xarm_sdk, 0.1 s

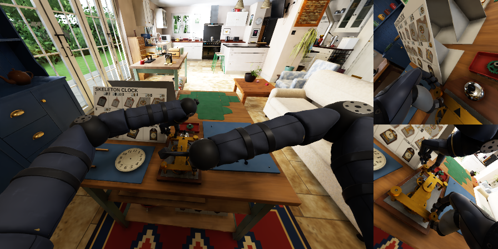R 437 -6 87, 0 0 -100, 100 1 0, 16, tips 15 31 124, 24 62 125, 5 62 125, -10 43 56, -22 42 51. L 614 114 88, 0 0 -100, -48 -88 0, 29, tips 15 -25 124, 24 -68 125, 7 -69 125, -10 -40 66, -21 -39 60. Base. Camera 137 5 511, 80 5 -60, 6 -100 0
right.set_servo_cartesian([436.7, -6.2, 86.6, 179.9, -0.2, 90.7])
right.set_gripper_position(138)
right.move_thumb(15.0, 31.5, 123.8)
right.move_index(24.4, 62.4, 125.3)
right.move_middle(5.5, 61.8, 125.1)
right.move_ring(-9.9, 43.1, 56.0)
right.move_little(-21.9, 41.8, 51.1)
left.set_servo_cartesian([613.8, 113.5, 87.8, 179.9, -0.3, -28.4])
left.set_gripper_position(253)
left.move_thumb(15.2, -25.0, 124.2)
left.move_index(23.6, -68.3, 125.3)
left.move_middle(6.6, -68.9, 125.2)
left.move_ring(-9.8, -40.3, 65.6)
left.move_little(-21.5, -39.0, 59.6)
base.move(0.0, 0.0, 0.0)

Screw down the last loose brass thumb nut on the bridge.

right.set_servo_cartesian([436.8, -5.6, 89.5, 179.9, 0.3, 78.7])
right.set_gripper_position(5)
right.move_thumb(17.8, 48.4, 118.0)
right.move_index(22.6, 53.9, 122.5)
right.move_middle(5.5, 55.2, 122.4)
right.move_ring(-10.2, 42.8, 55.6)
right.move_little(-21.4, 41.3, 51.7)
left.set_servo_cartesian([612.8, 113.6, 86.9, 180.1, 0.4, -16.4])
left.set_gripper_position(256)
left.move_thumb(14.9, -25.6, 124.3)
left.move_index(23.6, -68.5, 125.3)
left.move_middle(6.6, -69.0, 125.1)
left.move_ring(-9.9, -40.5, 65.2)
left.move_little(-21.5, -39.1, 59.7)
